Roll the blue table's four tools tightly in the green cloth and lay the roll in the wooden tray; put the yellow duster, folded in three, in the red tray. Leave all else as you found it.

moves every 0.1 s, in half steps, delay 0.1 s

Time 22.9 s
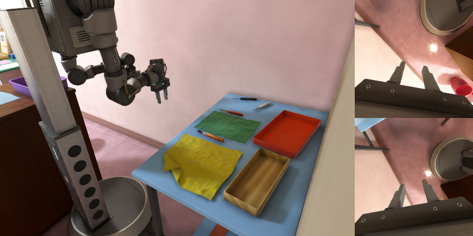C529 R479634543505600506426507434044e437588478 L434634594507600504400507505044e363589567

B558495422
B557496423
B556496426
B555496426
B554496427
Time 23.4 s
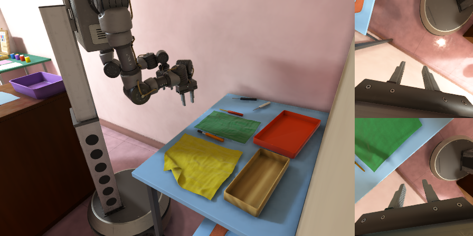C529 R511634529506600505410507457044e451588479 L482634590508600502406507532044e401589583

B551496430
B550497432
B549497435
B547497437
B545497438
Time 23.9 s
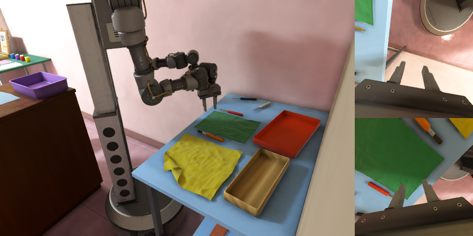C529 R540633504507600503401507486044e468588474 L531634571508600499420507560044e456589588

B544498441
B542498444
R500500500 L500500500 B539498447
B538498448
B535498454
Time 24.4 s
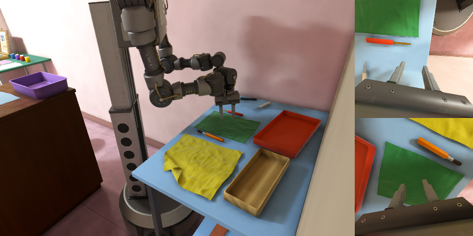C529 R556634480507600501401507509044e479588467 L562634547508600497436507576044e492589582

B533499457
L497498501 B531499459
B528499462
B526499466
B524499469
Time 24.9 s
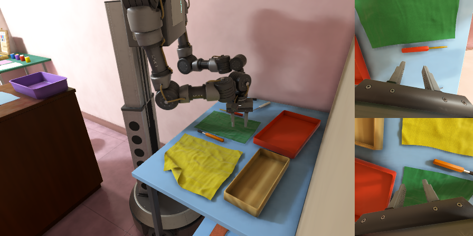C529 R564634461507600500404507525044e486588461 L582634526507600496449507586044e517589572

B520500473
B518500476
L499500502 B516500478
B513500481
B510500484
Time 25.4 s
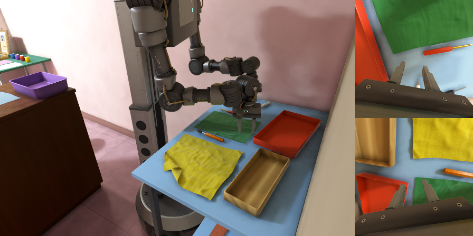C529 R568634449507600499406507534044e490588457 L591634512507600496458507590044e531589565

R501500503500498500500 L499498502 B507500487
B505500491
hold
hold
hold
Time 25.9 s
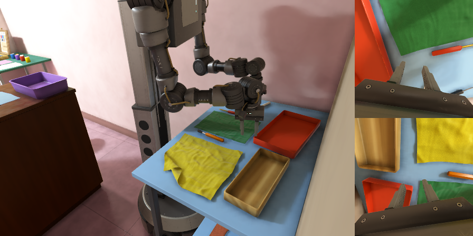C529 R569634446507600499407507536044e491588456 L594633508507600495460507592044e534589563

B500500500
B497500509
B490500525
B484499541
R497496505 L496498507 B481499547
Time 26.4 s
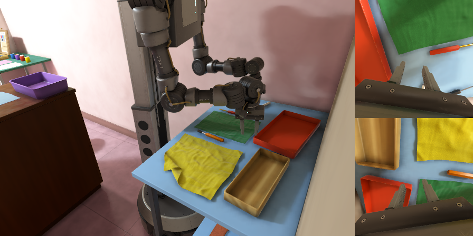C529 R570634449507600499406507533044e491588457 L593634512506600496457506590044e531589565

B484499539
B490500523
L504500493
hold
L505502496
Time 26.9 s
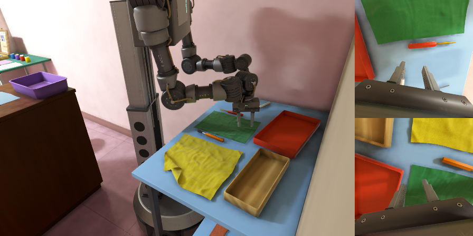C529 R570633462508600500403508522044e492588460 L585633528508600496447507585044e518589573

hold
hold
hold
hold
hold
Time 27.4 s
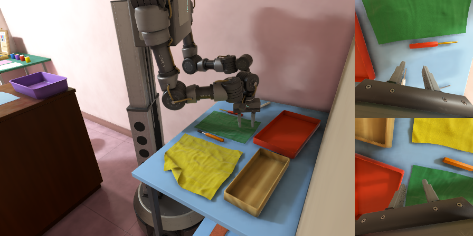C529 R570633462508600500403507522044e492588460 L586633528507600496447507585044e518589573

hold
hold
hold
hold
Re506498509
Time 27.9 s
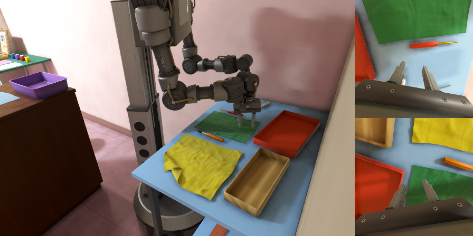C529 R570633462508600500403507522044e492588460 L586633528507600496447507585044e518589573

R502500501 L503500499
R504502524498488499500 L526504511503500499500
R506504551498472496500 L559508527508500498500
R511508577497458493500 L588512540511500497500
R517510595497448493500 L607514547513498498500
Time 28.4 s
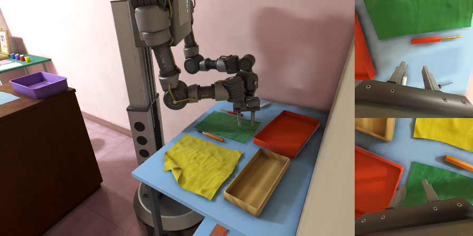C529 R571634467509600500401509512044e493588461 L592634530508600499447505585044e523588572

R518510605498442492500 L617514551514498497500
R518508608500442488500 L617512551514500497500
R516508611501440487500 L599510545512500496500
R515508610501440487500 L577508536509498496500
R514510607502442489500 L544504520507500497500
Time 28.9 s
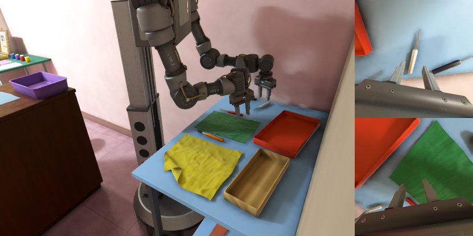C529 R576637497518598505411518457044e505585456 L622638544510599512446495584044e549580571

R513510604501444494500 L516500508
R513506590500452496500
R509504569502462497500 L498500499500500500500
R505502541503476499500 L498500499
R503500514
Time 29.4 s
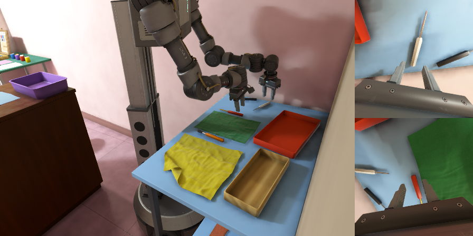C529 R579639519519597513437522426044e518580460 L626639546511598514446494584044e551579572

R501498503
hold
hold
hold
R491512499500500500482 L502516504500500500486
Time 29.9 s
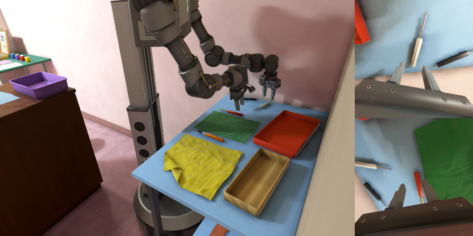C529 R579639521519597514439523424044e519580461 L626639545511598514446494584044e551579571

R482526498500498500500 L503532507500498500500
R488538500 L503542507
R501544503 L503544507
R507544504 L505540508
R509534505499500502500 L506530506
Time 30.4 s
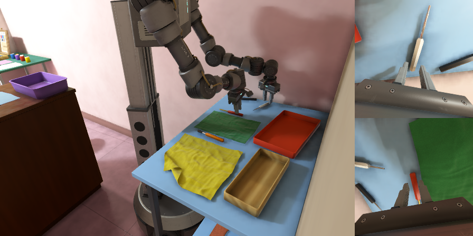C529 R577647521518597514440522423026e521579458 L627648547510598514446494584030e552578570

R505518503 L503516502
hold
hold
R498504499500500500474 L500500500500500500470
hold
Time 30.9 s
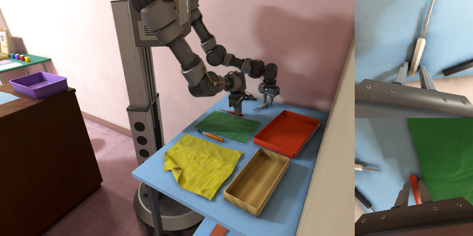C529 R578650521518597514440522423026e522578459 L627651548511598514446494584030e553577570

hold
hold
hold
hold
R491472492500502500500
R482444480499512502500 L498496499
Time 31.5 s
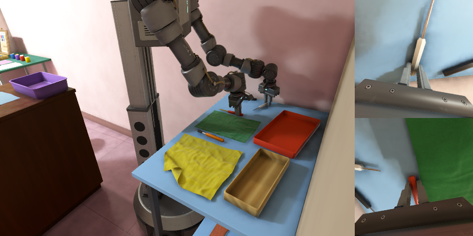C529 R578650521518597514440522423016e522578459 L627651548510598514446494584016e553577570

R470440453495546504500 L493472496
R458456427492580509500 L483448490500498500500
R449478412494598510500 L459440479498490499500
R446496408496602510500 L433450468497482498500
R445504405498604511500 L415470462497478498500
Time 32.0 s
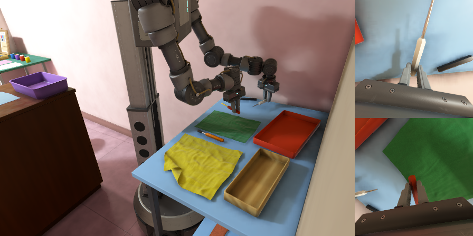C529 R570639508516599502410516460016e505585459 L624642545511599514443495582016e548580572

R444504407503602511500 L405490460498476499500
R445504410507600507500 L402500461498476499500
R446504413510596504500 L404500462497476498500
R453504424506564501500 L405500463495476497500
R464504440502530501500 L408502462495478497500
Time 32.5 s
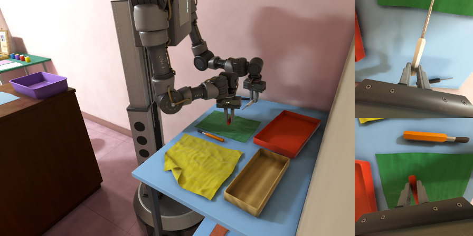C529 R556640484507600497413507549016e483590453 L600638535510599513427498568016e535586577

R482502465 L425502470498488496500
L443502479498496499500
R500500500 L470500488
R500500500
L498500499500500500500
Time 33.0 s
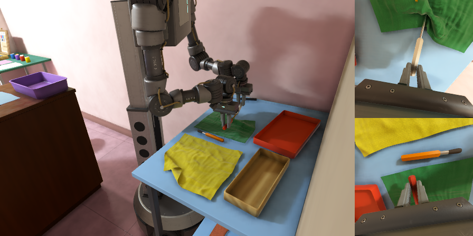C529 R551641476506600497420507560016e476590451 L582639528512599512420502561016e529587582

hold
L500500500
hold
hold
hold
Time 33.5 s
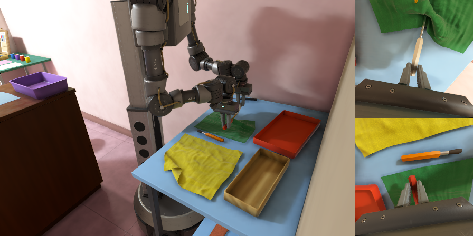C529 R551641475506600497420507560016e475590451 L582639528512599512420502560016e529587582

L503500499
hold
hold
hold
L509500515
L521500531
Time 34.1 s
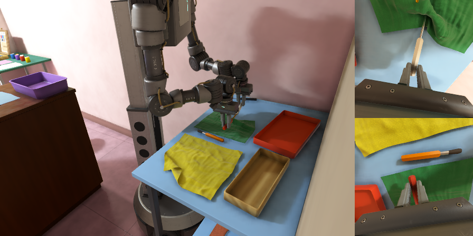C529 R551641476506600497420507560016e475590451 L582639528512599512420502561016e529587582

L530504542495500504500
L536506548491500506500
L535512550490500508500
L533520546490500508500
L528534538492500505500
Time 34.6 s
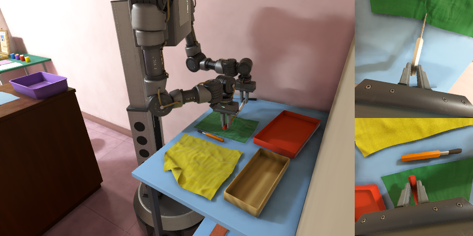C529 R551641476506600497420507560016e475590451 L590640539507600506420502560016e524588580

L521544527496500502500
L513544517500500500500
L508536510501500498512
L504522505
hold
